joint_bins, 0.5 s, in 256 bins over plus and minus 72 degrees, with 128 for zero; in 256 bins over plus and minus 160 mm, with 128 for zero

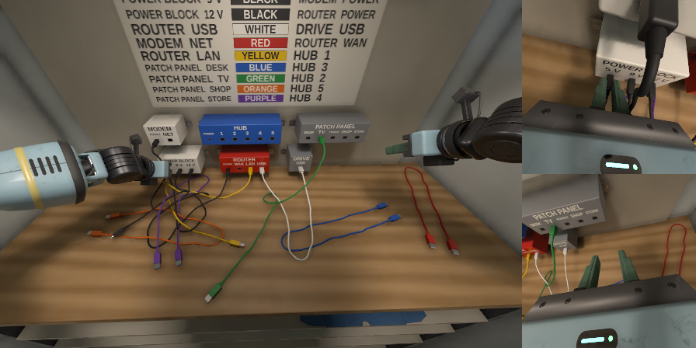R joints 135 71 -104 115 64 -55 49, 588 -351 222, 76 8 -64, 10 -100 -1, 34. L joints 121 50 -114 92 51 -41 66, 682 327 69, 72 0 -70, 0 -100 1, 11. Torso joints 431. Base. Head 0 40. Camera 186 0 480, 76 0 -64, 0 -100 0

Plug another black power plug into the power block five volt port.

128 128 128 128 128 128 128 78 128 128 128 128 128 128 128 53 128 128 128 128 128 128
